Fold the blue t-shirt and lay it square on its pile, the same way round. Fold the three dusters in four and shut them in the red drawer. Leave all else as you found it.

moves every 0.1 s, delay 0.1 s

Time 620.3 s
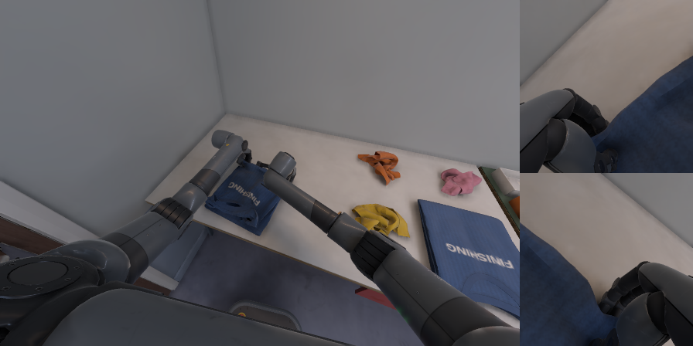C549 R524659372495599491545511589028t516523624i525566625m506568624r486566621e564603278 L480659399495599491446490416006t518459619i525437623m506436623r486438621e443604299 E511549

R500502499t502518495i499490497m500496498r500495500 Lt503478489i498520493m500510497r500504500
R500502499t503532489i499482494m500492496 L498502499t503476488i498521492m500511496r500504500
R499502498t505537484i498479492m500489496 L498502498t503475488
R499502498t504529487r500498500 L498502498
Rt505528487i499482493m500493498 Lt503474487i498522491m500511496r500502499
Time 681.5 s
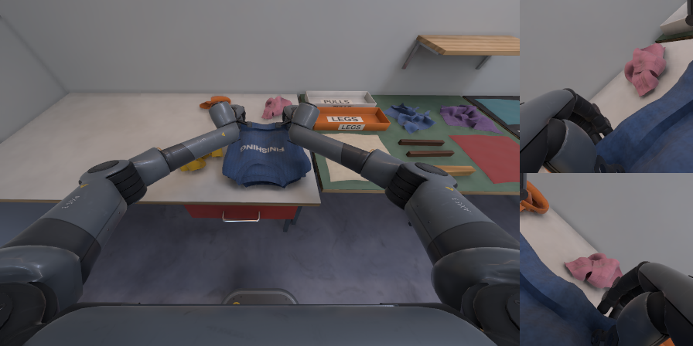C552 R529624414501595531487469594019t517532623i525567624m506567624r486563621e582578301 L477625415501595531484531406030t517477624i526430625m506430625r485430621e423579302 E500552

R500499505 L500498505
R500499507r500499500 L500499507
R500498509t500501500i500499500m500499500 L500499509
R500497510r500499500 L501498509
R500496509t500496500r500505500 L500497508
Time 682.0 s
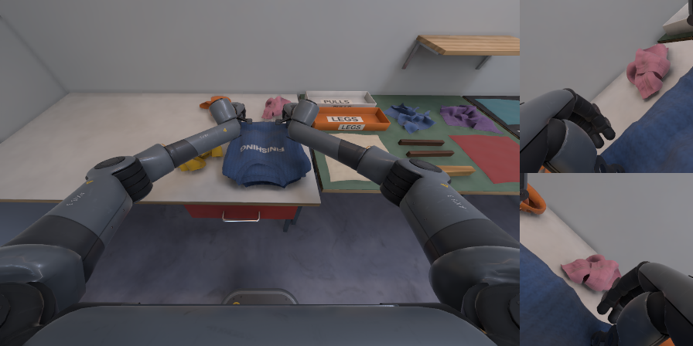C552 R529623418501595531487469594020t517531624i525567625m506567625r486562621e579577302 L477624419501595531484531406030t517477624i526430625m506430625r485430621e426578304 E500552

R500493506t500493500i500503500m500504500r499508500 L500493506
R500484504 L500484504
R500476503t500496500m500503500 L501476503
R500471502 L500472502
R501472500499500501500e506485503 L499472500499500500500
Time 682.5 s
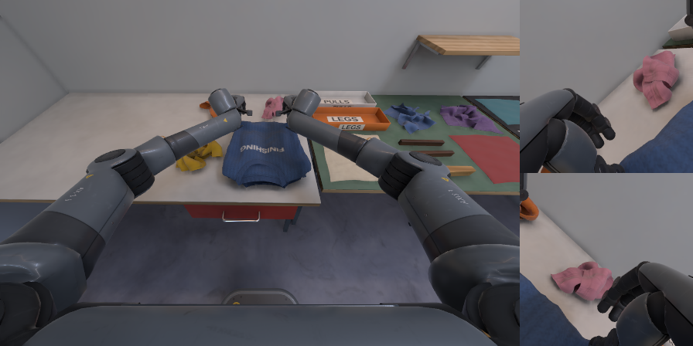C552 R529615421501595531487469594030t517524624i526570625m506570625r485570621e577574304 L477616422501595531484531406030t517476624i526430625m506430625r485430621e428574305 E500552

R503478498498500500500e507485502 L497476498498500500500
R505482496498500500500 L495482496497500500500
R507484493497500500500 L493483494
R511484491497500500500 L489484491498500500500e483489499
R513485487497500500500 L485486487497500501500
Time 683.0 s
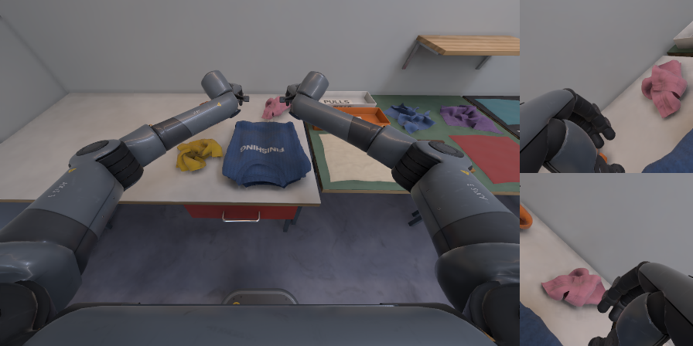C552 R533604418500596527488473596030t517524624i526570625m506570625r485570621e583567304 L474604420501596528484527405030t517476624i526430625m506430625r485430621e422568306 E500552

R516487484497500500500 L483487485497500500500
R518489482497500500500 L481489483497500500500
R521491480497500500500 L478491481497500500500
R523494477497500500500 L477494478497500500500
R519496480498500500500 L480496481497500500500
